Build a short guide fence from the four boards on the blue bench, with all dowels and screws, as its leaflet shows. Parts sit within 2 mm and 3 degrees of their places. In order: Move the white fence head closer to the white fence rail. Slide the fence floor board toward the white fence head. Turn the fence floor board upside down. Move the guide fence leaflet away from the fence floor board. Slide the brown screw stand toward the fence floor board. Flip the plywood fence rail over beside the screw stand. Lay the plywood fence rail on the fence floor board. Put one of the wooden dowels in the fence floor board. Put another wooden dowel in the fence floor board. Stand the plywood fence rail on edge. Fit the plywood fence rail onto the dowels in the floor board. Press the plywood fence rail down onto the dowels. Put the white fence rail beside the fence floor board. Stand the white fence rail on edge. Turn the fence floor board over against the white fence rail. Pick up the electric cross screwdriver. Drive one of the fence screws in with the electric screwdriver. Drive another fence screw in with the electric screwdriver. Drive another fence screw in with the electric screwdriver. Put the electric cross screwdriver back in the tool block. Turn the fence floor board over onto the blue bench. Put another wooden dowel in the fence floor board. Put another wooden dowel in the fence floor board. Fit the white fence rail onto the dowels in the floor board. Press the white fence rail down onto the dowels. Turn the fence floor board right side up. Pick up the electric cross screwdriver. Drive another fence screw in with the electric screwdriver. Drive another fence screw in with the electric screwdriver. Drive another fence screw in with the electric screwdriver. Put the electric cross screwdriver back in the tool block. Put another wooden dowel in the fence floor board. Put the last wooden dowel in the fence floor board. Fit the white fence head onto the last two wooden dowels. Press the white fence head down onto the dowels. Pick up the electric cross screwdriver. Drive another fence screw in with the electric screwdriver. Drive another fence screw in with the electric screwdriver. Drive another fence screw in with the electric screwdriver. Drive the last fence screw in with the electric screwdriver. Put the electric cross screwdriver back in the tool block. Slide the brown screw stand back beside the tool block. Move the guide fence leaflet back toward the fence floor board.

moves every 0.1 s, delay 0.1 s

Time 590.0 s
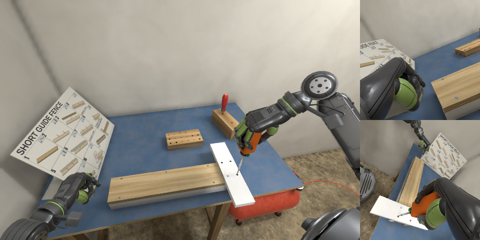C539 R555597338497600501400497497026t499524622i521555622m506574625r489579621l472570610e611590289 L427635328526583549516546413000t521456580i517452624m506456575r490460566l478462559e406623209

hold
hold
R499498499
R499500499
R500502499
R500504498
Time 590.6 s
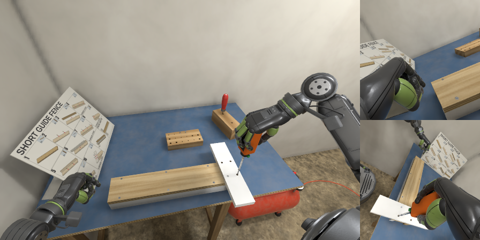C539 R556599338497600501400497497026t499524622i521555622m506574625r489579621l472570610e611590288 L427635328526583549516546413000t521456580i517452624m506456575r490460566l478462559e406623209

R500503498
R499503498
R499503499
R499503499l508498499
R500502498
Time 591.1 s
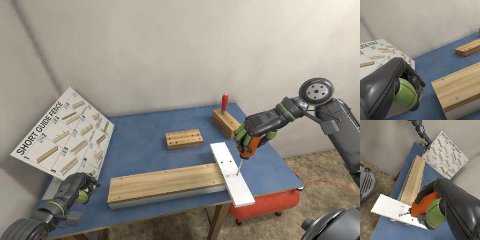C539 R556601338497600501400497497026t499524622i521555622m506574625r489579621l472570610e611592287 L427635328526583549516546413000t521456580i517452624m506456575r490460566l478462559e406623209

R500502498
R500503498
R499503499
R499503499
R499503499
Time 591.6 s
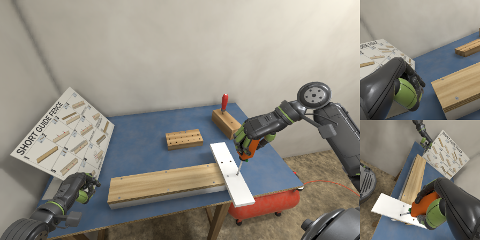C539 R556604338497600501400497497026t499524622i521555622m506574625r489579621l472570610e610594286 L427635328526583549516546413000t521456580i517452624m506456575r490460566l478462559e406623209

R500498499
hold
hold
R499498498
hold
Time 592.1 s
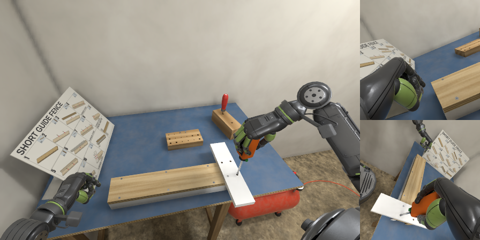C539 R556604339497600501400497497026t499524622i521555622m506574625r489579621l472570610e610594286 L427635328526583549516546413000t521456580i517452624m506456575r490460566l478462559e406623209

hold
hold
R500500499
R500503499
R500506498
R500508499
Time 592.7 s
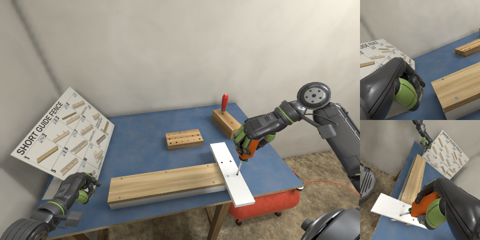C539 R556604339497600502400497497026t498524622i521555622m506574625r489579621l472570610e610594286 L427635328526583549516546413000t521456580i517452624m506456575r490460566l478462559e406623210

R500509499
R500510500
R501511500t521546480i499491495m499483496r499494500l500498500
R501511500
hold
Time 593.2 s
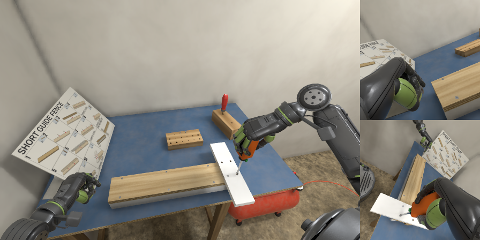C539 R556605339497600504400497497026t499523622i521554621m505574625r489579621l472569610e610595286 L427635328526583549516546413000t521456580i517452624m506456575r490460566l478462559e406623210

R500511500
R500512500r500493499
hold
R501511501
R501511501
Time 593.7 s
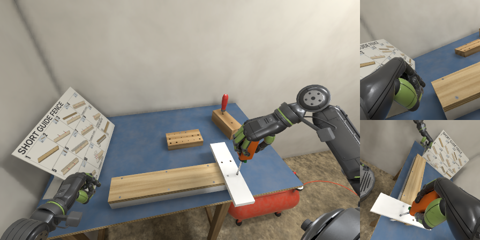C539 R556605339497600504400497497026t507526622i522556621m504576626r487578621l471567610e610595286 L427635328526583549516546413000t521456580i517452624m506456575r490460566l478462559e406623210

R501511501
R501512500
hold
hold
R501511501
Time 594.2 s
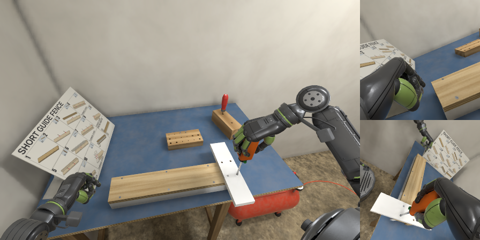C539 R556606339497600504400497497026t507526622i522556621m503576626r487578621l471567610e610595286 L427635328526583549516546413000t521456580i517452624m506456575r490460566l478462559e406623210

R501511501
R501512501
hold
hold
hold
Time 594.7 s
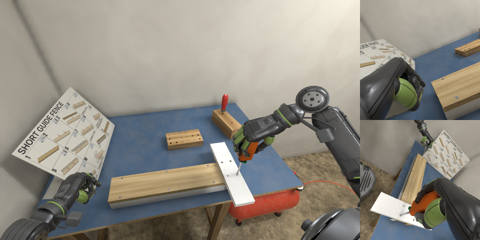C539 R556606339497600504400497496025t507526622i522556621m504576626r487578621l471567610e610595286 L427635328526583549516546413000t521456580i517452624m506456575r490460566l478462559e406623210

R501512500
hold
hold
R500512501
hold
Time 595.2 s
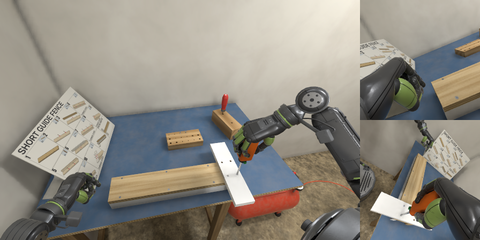C539 R556607339497600504400497496025t507526622i522555621m504576626r487578621l471567610e610596286 L427635328526583549516546413000t521456580i517452624m506456575r490460566l478462559e406623210

hold
R501512500
hold
hold
hold
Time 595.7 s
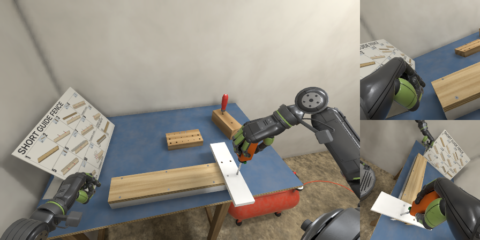C539 R556607339497600504400497496024t504525622i521553620m504576626r487579621l471568610e610596286 L427635328526583549516546413000t521456580i517452624m506456575r490460566l478462559e406623210

R500507500t516544480i499494498r500493500
R500502500
R500496501
R500489500i499492496m501480494
R500481498t510542480i499490495m501478493r501493499
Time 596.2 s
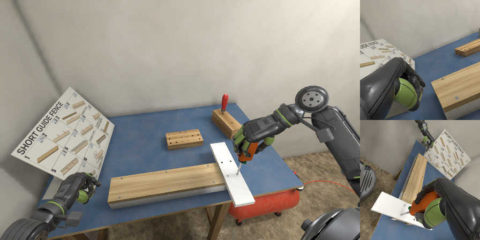C539 R556606339498600503400498496024t508527623i522554621m503577626r487579622l471567610e610595285 L427635328526583549516546413000t521456580i517452624m506456575r490460566l478462559e406623210

R499476498
R499483498t507540480i498488494r501493499
hold
Rt505540480m502477493l503501500
hold
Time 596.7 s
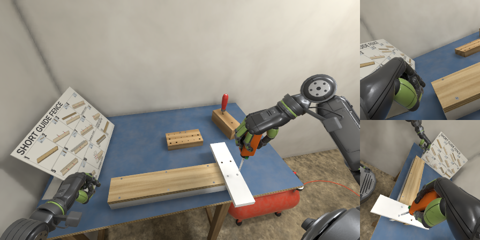C539 R556599338497600501400497497024t510528623i522555621m503578626r487578622l471567610e611591288 L427635328526583549516546413000t521456580i517452624m506456575r490460566l478462559e406623209

R498498500
R493497509
R488496520500501500500t505540480
R484496528
R482497530t504540481r502492499e504462520
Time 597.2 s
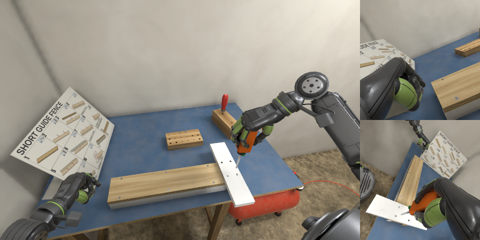C539 R553599343497600501400497498024t509527623i522554621m503578626r487578622l471567610e611587292 L427635328526583549516546413000t521456580i517452624m506456575r490460566l478462559e405623209

R483497529501501500500
R486497526501502501500e496476518
R488496523501502501500t504540481l504500499e486503520
R487497522e477519524
R485497526e471522527
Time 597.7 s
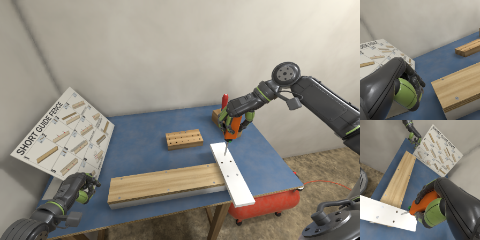C539 R545599358497600500400497499023t507527623i521553621m503578626r488579622l471568610e609574303 L427635327526583549516546413000t521456580i517452624m506456575r490460566l478462559e406623209

R480497534501501500500e463518532
R476496541501502500500t504540481i499492496r501492499
R474495543
R474495543501501500500
R474495543501502500500
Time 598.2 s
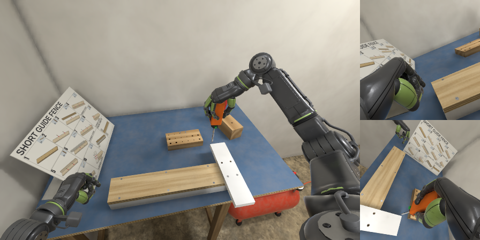C539 R534599378497600500400497501023t506527623i521552620m503578626r488579622l471568609e588581320 L427636327526583549516546413000t521456580i517452624m506456575r490460566l478462559e406623209

R473496541501503500500t503540481
R468497536501507501500
R462497531500511501500
R456498525500515501500
R455503519500516500500
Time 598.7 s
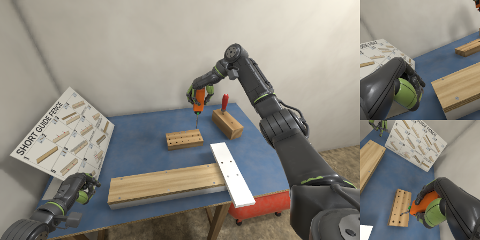C539 R517598399497600499401497511022t505527623i521551619m503578626r488579622l471569609e564574332 L427635327526583549516546413000t521456580i517452624m506456575r490460566l478462559e406623208

R462515514500513500500t504540481i499495498m502477493l504498500
R472525511500509501500
R483528506
R492523502
R498511500
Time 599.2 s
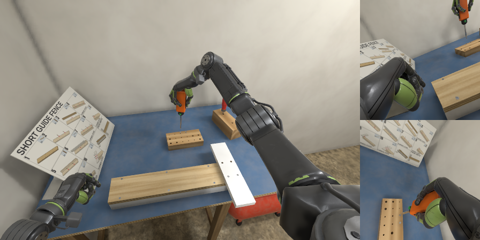C539 R499608406496600497405497530022t504527622i521550619m505577626r488580622l471569610e550574334 L427636327526583549516546413000t521456580i517452624m506456575r490460566l478462559e407623208

R500501498
hold
R500498498
R500498499501500500500
R499498498502500499500
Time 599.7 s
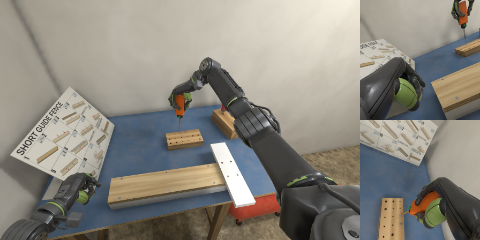C539 R499611407496600498405497530022t504527622i521550619m505577626r488580622l471569610e550575334 L427635327526583549516546413000t521456580i517452624m506456575r490460566l478462559e406623208

R499498496504500498500
R498498495504500497500
R499498495503500498500
hold
Ri499497498r501492498
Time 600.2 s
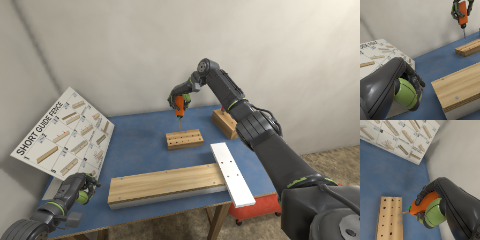C539 R498612406499600502405498530022t504527622i521550619m505577626r488580622l471569610e552578333 L427635327526583549516546413000t521456580i517452624m506456575r490460566l478462559e406623208

hold
R499498498
R499501498
R500504498
R500505498
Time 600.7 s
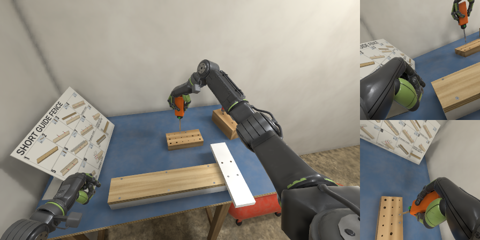C539 R498613406499600503405498530022t504527622i521550619m505577626r488580621l471569610e552579333 L427635327526583549516546413000t521456580i517452624m506456575r490460566l478462559e406623208

R500504498
R500504498
R500504498
R501504498
hold
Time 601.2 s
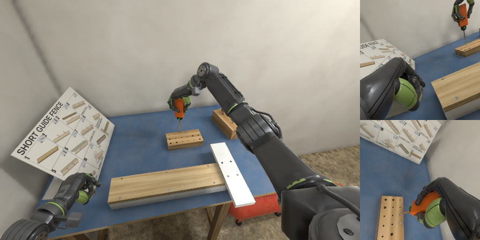C539 R498615406499600504405498530022t504527622i521550619m505577626r488580621l471569610e552580333 L427635327526583549516546413000t521456580i517452624m506456575r490460566l478462559e406623209

R501504499
hold
Ri500498500r500492499
hold
hold
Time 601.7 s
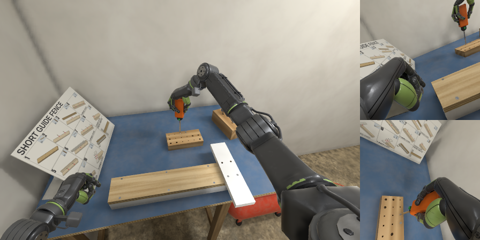C539 R498615406499600504405498530022t504527622i521550619m505577626r488580621l471569610e552580333 L427635327526583549516546413000t521456580i517452624m506456575r490460566l478462559e406623209

hold
hold
hold
hold
R501498498
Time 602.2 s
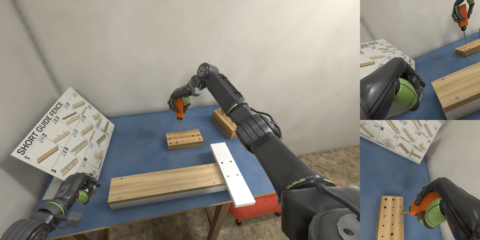C539 R498615406499600504405498530022t504527622i521550620m505577626r488580621l471569610e552580333 L427635327526583549516546413000t521456580i517452624m506456575r490460566l478462559e406623209

R501495498
R501491499
R500487498
R500483498
R500481498
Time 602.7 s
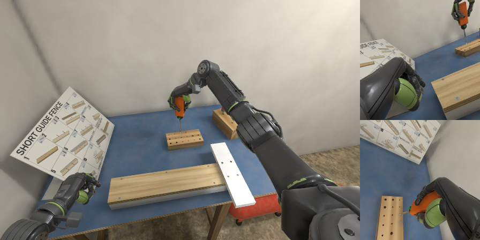C539 R498612406499600503405499530022t504527622i521550620m505577626r488580621l471569610e552579333 L427636327526583549516546413000t521456580i517452624m506456575r490460566l478462559e406623208

R499481498
R499483498
R499488498
hold
hold
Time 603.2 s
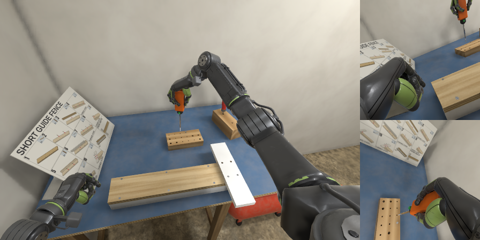C539 R498605406499600503405498530022t504527622i521550620m505577626r488580621l471569610e552575334 L427636327526583549516546413000t521456580i517452624m506456575r490460566l478462559e406623208

R500498498
R501496497
R502484495
R505471492
R512463485500498500500
R520463476500495500500
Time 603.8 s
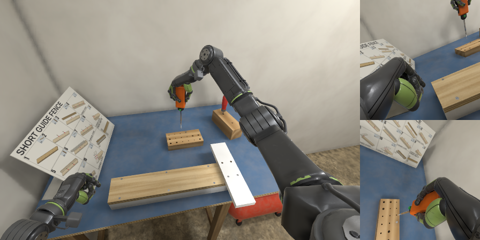C539 R500598404499600503404498529022t504527622i521550620m505577626r488580621l471569610e553574334 L427635327526583549516546413000t521456580i517452624m506456575r490460566l478462559e406623208

R528475467500492500500
R533490460499489500500
R536498458498487499500
R536499458498486499500
R536499457499486500500
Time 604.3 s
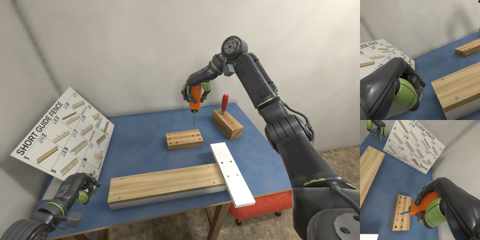C539 R516590386499600502401499511022t504527622i521550620m505577626r488580621l471569610e570578330 L427635327526583549516546413000t521456580i517452624m506456575r490460566l478462559e406623208

R535499457499487500500
R536499457498487500500e539501478
R536499457498486500500e544491474
R536501458498487500500e544486471
R533505461498489500500
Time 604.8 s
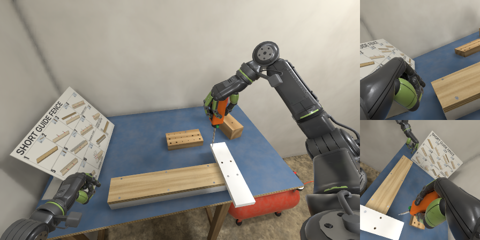C539 R536590364499600500401499487022t504527622i521550620m505577626r488580621l471569610e592579318 L427635327526583549516546413000t521456580i517452624m506456575r490460566l478462559e406623209

R524513471499493500500
R513516482499497500500
R505511491
hold
hold
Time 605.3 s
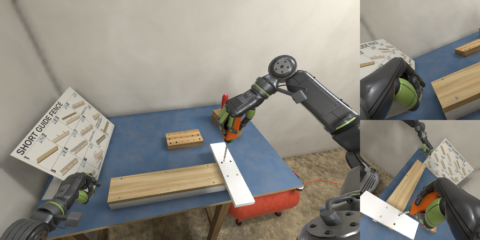C539 R545596353499600499402498479022t504527622i521550620m505577626r488580621l471569610e607574306 L427635327526583549516546413000t521456580i517452624m506456575r490460566l478462559e405623209

hold
R499502497502500500500t506541481i499499499m500477492l503498500
R498504497504500500500
R498502497
hold
